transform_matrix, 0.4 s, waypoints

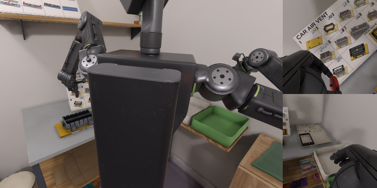R 322 -268 360, -11 51 -85, 98 18 -2, 81, tips 13 -10 103, 18 89 104, 3 90 105, -11 90 102, -24 88 86. L 318 528 190, 19 1 -98, -76 -63 -15, 17, tips 13 -19 104, 12 -58 105, 5 -37 54, -8 -35 49, -18 -35 44. Base. Camera -397 -95 578, 89 23 -40, 27 -96 4
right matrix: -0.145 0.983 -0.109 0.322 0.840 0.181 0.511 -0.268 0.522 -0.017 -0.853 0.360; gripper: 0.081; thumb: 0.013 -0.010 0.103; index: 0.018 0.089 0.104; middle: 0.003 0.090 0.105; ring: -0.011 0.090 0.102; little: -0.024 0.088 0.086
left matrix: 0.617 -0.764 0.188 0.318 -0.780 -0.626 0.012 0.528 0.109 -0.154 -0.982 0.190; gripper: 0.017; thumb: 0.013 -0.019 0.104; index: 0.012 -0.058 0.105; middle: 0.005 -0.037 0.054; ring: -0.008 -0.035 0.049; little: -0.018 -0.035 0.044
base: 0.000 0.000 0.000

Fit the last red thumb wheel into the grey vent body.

right matrix: -0.144 0.984 -0.109 0.322 0.840 0.180 0.512 -0.268 0.523 -0.018 -0.852 0.360
left matrix: 0.617 -0.764 0.187 0.318 -0.779 -0.627 0.013 0.528 0.108 -0.154 -0.982 0.190; gripper: 0.001; thumb: 0.013 -0.027 0.103; index: 0.013 -0.051 0.104; ring: -0.008 -0.034 0.049
base: -0.054 -0.009 0.100
